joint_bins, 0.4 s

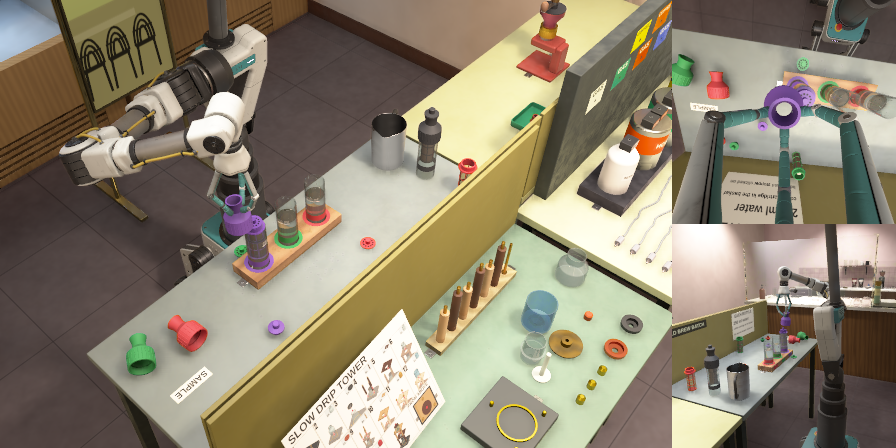R joints 129 71 -97 105 -74 110 148, 439 -340 287, 1 0 -100, 38 93 0, 23, tips 0 -23 199, 19 12 199, -6 4 194. Torso joints 265. Base. Camera 1445 -1083 1546, -46 50 -73, 74 67 -1

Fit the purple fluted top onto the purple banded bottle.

123 121 131 140 133 122 136 11 128 128 128 129 127 128 128 128 128 128 128 128 128
